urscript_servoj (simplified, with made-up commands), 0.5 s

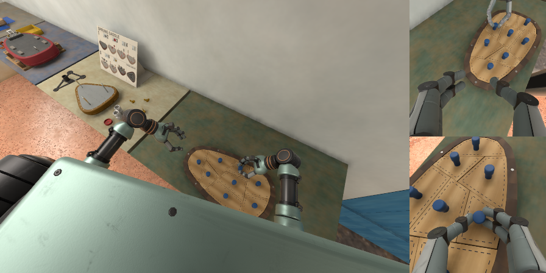R joints 0 0 90 38 -95 -5, 398 -91 47, -9 61 -79, 99 12 -1, 13, tips 0 -15 145, 12 16 146, -12 15 146. L joints -11 35 114 69 -80 28, 400 221 161, 16 -61 -77, -97 -25 0, 43, tips 0 31 146, 12 -30 147, -12 -30 147. Torso joints 830. Base. Camera 117 20 776, 49 14 -86, 28 -96 0
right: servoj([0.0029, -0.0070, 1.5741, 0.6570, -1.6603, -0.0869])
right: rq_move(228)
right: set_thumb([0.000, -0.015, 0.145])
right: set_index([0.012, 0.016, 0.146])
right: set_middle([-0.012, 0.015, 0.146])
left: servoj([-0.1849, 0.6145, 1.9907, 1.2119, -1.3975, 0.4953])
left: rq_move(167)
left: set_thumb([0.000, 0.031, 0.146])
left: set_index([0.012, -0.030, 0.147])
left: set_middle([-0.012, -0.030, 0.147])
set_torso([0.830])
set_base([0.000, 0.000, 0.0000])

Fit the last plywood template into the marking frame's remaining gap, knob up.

right: servoj([0.0034, -0.0047, 1.5681, 0.6587, -1.6555, -0.0909])
right: rq_move(215)
right: set_thumb([0.000, -0.019, 0.145])
right: set_index([0.012, 0.020, 0.146])
right: set_middle([-0.012, 0.019, 0.146])
left: servoj([-0.1838, 0.6134, 1.9899, 1.2112, -1.3988, 0.4952])
left: rq_move(166)
